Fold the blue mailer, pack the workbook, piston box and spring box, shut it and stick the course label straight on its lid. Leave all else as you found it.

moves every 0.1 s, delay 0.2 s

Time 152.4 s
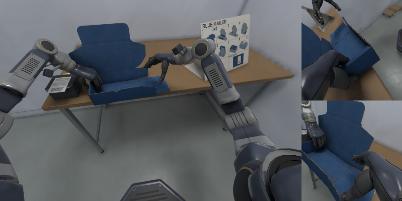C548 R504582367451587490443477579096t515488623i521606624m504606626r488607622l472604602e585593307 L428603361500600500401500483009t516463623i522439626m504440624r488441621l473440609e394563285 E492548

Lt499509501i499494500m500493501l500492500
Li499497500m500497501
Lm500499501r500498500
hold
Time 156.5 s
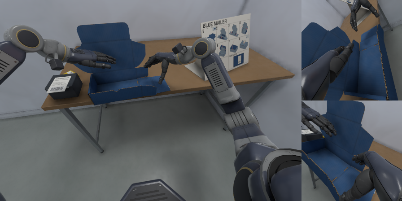C548 R504581367451587490443477579096t515488623i521606624m504606626r488607622l472604602e585593307 L441577359504598521424516437026t561401578i524365606m505355609r483361603l460379587e383554269 E492548

Lt468544496i499551502m502557453r506570449l515570467
Lt477530493i501526496r503527457l506539457
Lt485517494l505509475
Lt494505498i501506498m500500494r500500494l504500493
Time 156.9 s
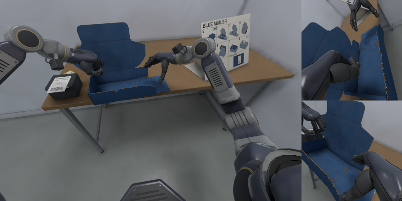C548 R504581367451587490443477579096t515488623i521606624m504606626r488607622l472604602e585593307 L441577359504598521424516437000t528450584i516446626m506456580r490460572l475462569e383554269 E492548

Lt497502499l501500497
Lt499501499
Lt499501499
hold
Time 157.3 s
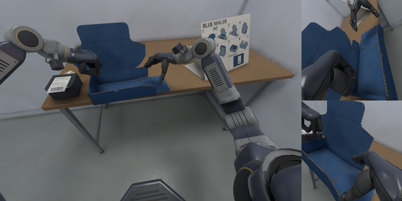C548 R504581367451587490443477579096t515488623i521606624m504606626r488607622l472604602e585593307 L441577359504598521424516437000t522455581i517452624m506456574r490460567l478462561e383554269 E492548

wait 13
L509519507500499500500e503505506
L518539515500497500500
L521546518500496500500
L520544516501496500500e510519515
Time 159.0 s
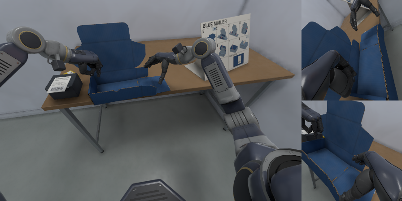C548 R504581367451587490443477579096t515488623i521606624m504606626r488607622l472604602e585593307 L444586363503598521425516435000t521456581i517452624m506456574r490460566l478462560e384557272 E492548

L514536510501497500500e507513510
L507526504
L502520501
L501516499
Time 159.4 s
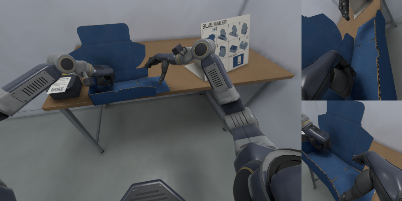C548 R504581366451587490443477579096t515488623i521606624m504606626r488607622l472604602e585593307 L450601368502598521428516432000t521456581i517452624m506456574r490460566l478462560e387563276 E492548

L501510495
L502511490499501501500i499497501
L503512489i499497501
L503514489498502500500
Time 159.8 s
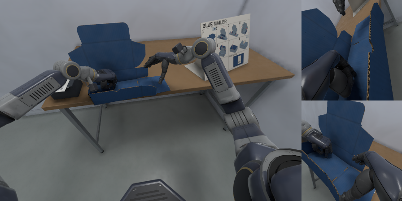C548 R504581367451587490443477579096t515488623i521606624m504606626r488607622l472604602e585593307 L450605368503597523428518432000t521456581i517451625m506456574r490460566l478462560e386566275 E492548

Li500499500
L503514494
Li500502499
Li501505499
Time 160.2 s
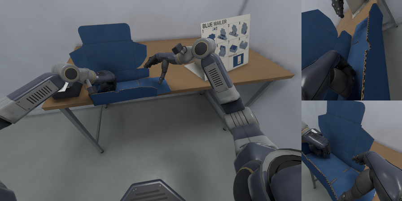C548 R504581367451587490443477579096t515488623i521606624m504606626r488607622l472604602e585593308 L451605366504597524428519434000t521456581i516447626m506456574r490460566l478462560e386567274 E492548

Li501506499
hold
Li501506498
Li501507498
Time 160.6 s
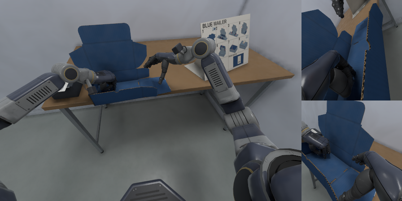C548 R504581367451587490443477579096t515488623i521606624m504606626r488607622l472604602e585593308 L451605366504597524428520434000t521456581i517449625m506456574r490460566l478462560e386567274 E492548

hold
Li501508497
hold
Li501508497
Li501506498
Li501506498
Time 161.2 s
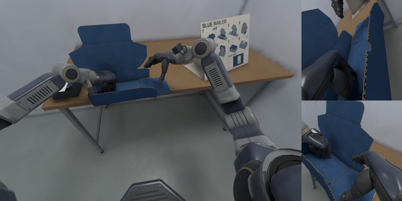C548 R504581367451587490443477579096t515488623i521606624m504606626r488607622l472604602e585593308 L452605366504597524428519434000t521456581i518455624m506456574r490460566l478462560e385567274 E492548

hold
Li501504498
Li501503499
hold
hold
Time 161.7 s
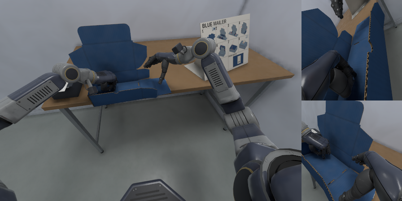C548 R504581367451587490443477579096t515488623i521606624m504606626r488607622l472604602e585593308 L452605366504597524428519434000t521456581i517454624m506456574r490460566l478462560e386567274 E492548

Li500503499
hold
Li500502499
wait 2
Li500503499
hold
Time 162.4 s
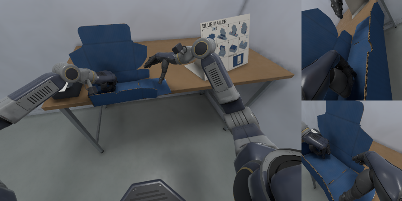C548 R504581367451587490443477579096t515488623i521606624m504606626r488607622l472604602e585593308 L452605366504597524427519434000t521456581i517454624m506456574r490460566l478462560e386567274 E492548

hold
Li500501500
hold
Li500501500
Li500501500
hold
Rt502501501i500501500 Li499500500
Rt527518503i501506497m500506499r500502499l500501500 Li499500500
Rt554548493i503523488m500517496r499511496l498503498 Li499500500
Rt557576473i505533478m500533488r497519492l495508495 Li500499500
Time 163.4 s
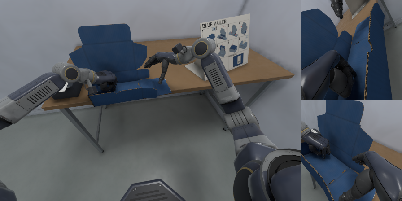C548 R504581367451587490443477579096t517488623i521606624m504606626r488607622l472604602e585593308 L452605366504597524427519434000t521456581i517453624m506456574r490460566l478462560e386567274 E492548

Rt526589455i504529479m501537481r495532480l490516487
Rt491572458m501525485r496522485l490515486
Ri501507492m500511491r498513489
Rt489513492i500501498m500504496
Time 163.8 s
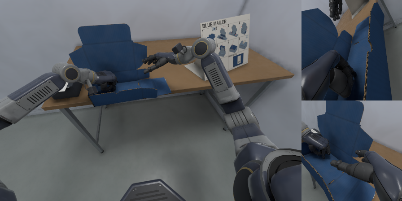C548 R504581367451587490443477579050t580575591i525636606m504644611r484634608l465614595e585593308 L452605366504597523427519434000t521456581i517453624m506456574r490460566l478462560e386567274 E492548

Rt495498503i495485512m499486509r500497503l499502497
Rt493483511i491455523m499442519r501467517l501487508
Rt483469512i492427520m501404494r505419508l508448512
Rt472458504i497429508m502414461r507408468l515424487
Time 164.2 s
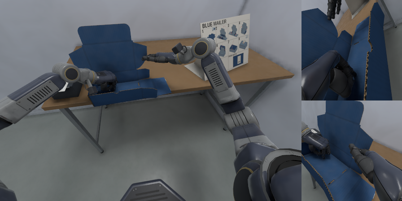C548 R504581367451587490443477579015t558595582i521621617m504630619r483632609l461616593e585593308 L452605366504597524427519434000t521456581i517454624m506456574r490460566l478462560e386567274 E492548

Rt470461494i501454498m502453455r506437449l513438461 Li500498501
Rt479475494i501482497m501487474r503479459l512473458
Rt488487495m501497493 Li499497501
Rt495496497i500496499m500499494r500500494
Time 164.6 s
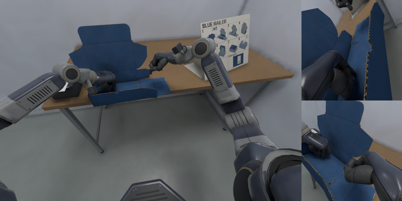C548 R504581367451587490443477579000t527549584i517552626m506544580r490540572l477538567e585593308 L452605366504597524427519434000t521456581i517453624m506456574r490460566l478462560e386567274 E492548

R506503505499500501500t497499498m500500495l500500498
R523509515498499504500t499499499
R530515526496498506500t499499499
R518520537493498506500
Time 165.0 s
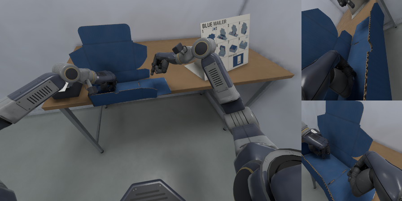C548 R506582369450586489443477579000t522545581i517549625m506543575r490540567l478538560e586594307 L452605366504597523427519434000t521456581i517452624m506456574r490460566l478462560e386567274 E492548

R501522543492498505500
R493521544493498503500e476479521
R490520541494498502500e472474522 Li499497501
R487518537496499502500e469474520
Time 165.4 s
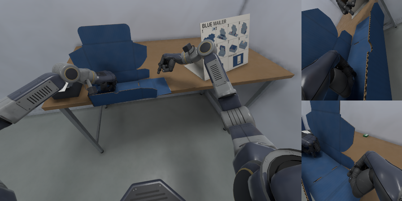C548 R512591385443580478442481579000t521544580i517548625m506544574r490540566l478538560e578589313 L451605366504597523427519434000t521456581i517453624m506456574r490460566l478462560e385566274 E492548

R483517533498500501500
R479514525
R474511517
R473506507
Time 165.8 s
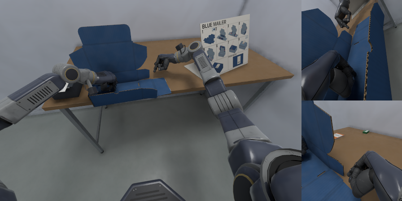C548 R506599400442576472441484579000t521544580i517548625m506544574r490540566l478538560e564578321 L451606366504597523427519434000t521456581i517453624m506456574r490460566l478462560e386567274 E492548

R474502497
R483501488500501499500
R495500482499501499500 Li500497500
R504500478499502499500
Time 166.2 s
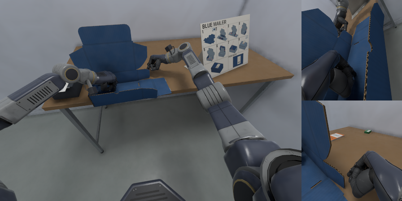C548 R495601401442577473441484579000t521544580i517548625m506544574r490540566l478538560e559580321 L452606365504597523427519434000t521456581i517452625m506456574r490460566l478462560e386567274 E492548

R507500475499504499500e528525485
R505501473501508499500
R499500472503512499500
R491499473506514500500
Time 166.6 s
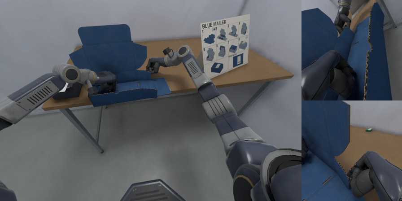C548 R496602390442578478448485584000t521544580i517548625m506544574r490540566l478538560e571592314 L451606365504597523427519434000t521456581i517453624m506456574r490460566l478462560e386567274 E492548

R485499476509514500500
R482499480511512500500 Li499495501
R481498483512511500500 Li499495501
R478496488514506498500 Li499494501
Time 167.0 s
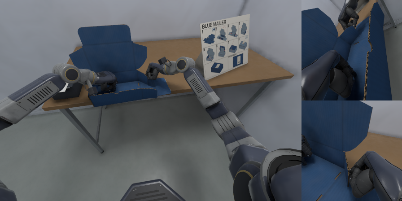C548 R491601381440580501466474591000t521544580i517548625m506544574r490540566l478538560e577604304 L451606366504597523427519434000t521456581i517453624m506456574r490460566l478462560e386567274 E492548

R476495493515501495500e493503501 Li499494501
R478496497515498492500 Li499493501
R481497500515498490500 Li499492502
R483498501514499489500
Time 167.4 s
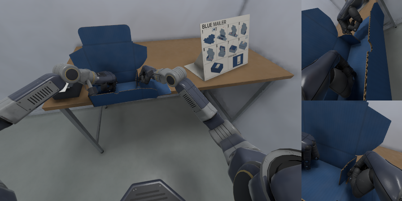C548 R483600378444581519469458586000t521544580i517548624m506544574r490540566l478538560e574607303 L451606366504597523427519434000t521456581i517453624m506456574r490460566l478462560e386567274 E492548

R487499502513499489500 Li499491502
R490499504513499488500 Li499491502
R490501504513499488500 Li499490502
R490501504513499488500
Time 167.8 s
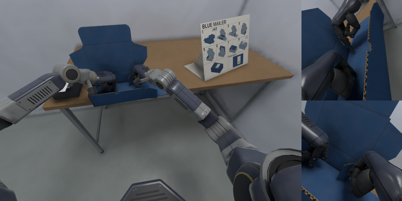C548 R477599379460583538458446573000t521544580i517547624m506544574r490540566l478538560e570605306 L451606366504597523427519434000t521456581i517452624m506456574r490460566l478462560e386567274 E492548

R491501504513499488500 Li498489502
R494501502509500492500i499502501
R498501501 Li498489502
Li498489502
